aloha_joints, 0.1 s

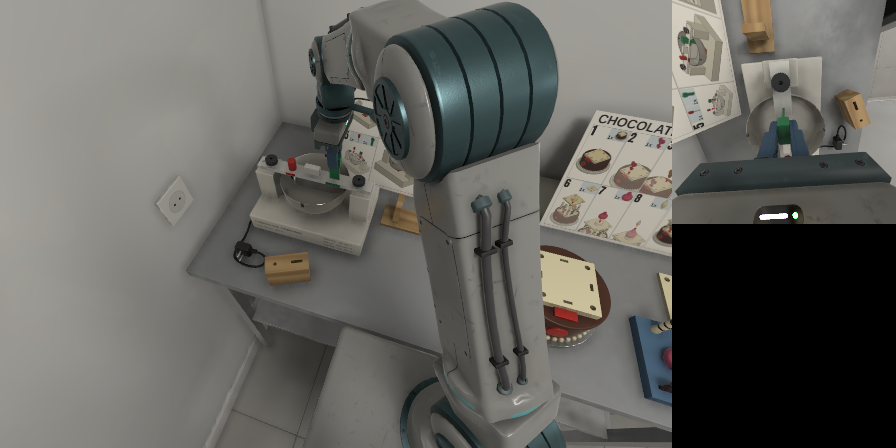R joints -51 29 -15 92 8 60 122, 473 342 224, 1 1 -100, -100 -2 -1, 15. Torso joints 580. Base. Camera -9 173 720, 53 18 -83, 33 -95 0
[-0.882, 0.500, -0.263, 1.604, 0.145, 1.047, 2.128, 0.13, 0.580, 0.000, 0.000, 0.000]

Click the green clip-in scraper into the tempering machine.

[-0.877, 0.521, -0.258, 1.629, 0.152, 1.002, 2.122, 0.00, 0.580, 0.000, 0.000, 0.000]
